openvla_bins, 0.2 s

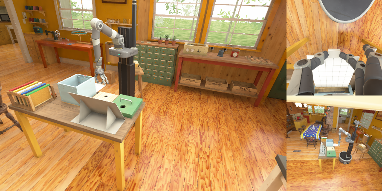R -542 -167 1904, -5 92 39, 94 17 -30, 33, tips 0 -30 175, 30 96 176, 0 26 177, -30 95 177. Base. Camera 844, 4 -87 -49

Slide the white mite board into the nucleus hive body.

127 131 124 123 127 129 31 128 128 128 128 128 128 128 128 128 128 128 128 128 128 128
